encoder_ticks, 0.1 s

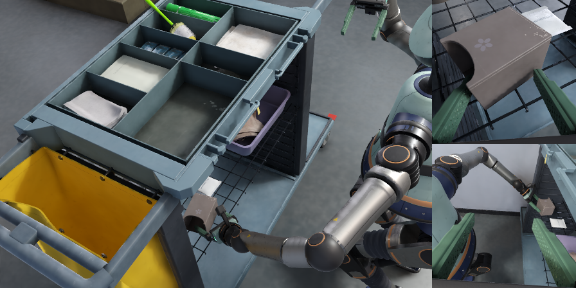R joints 65 45 -6 119 -51 89 -5, 289 -126 1116, -4 93 -37, 100 2 -5, 80. L joints 75 78 -111 85 2 12 -101, 530 437 688, 77 -30 -57, -37 -93 0, 80. Torso joints 184. Camera 5 993 1904, 42 -52 -74, -85 -52 -11
2786,2558,1985,3397,1471,3057,1995,80,2906,2940,781,3018,2076,2180,898,80,184

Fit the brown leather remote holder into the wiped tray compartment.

2786,2558,1985,3397,1471,3057,1995,80,2908,2941,779,3020,2074,2179,899,80,184
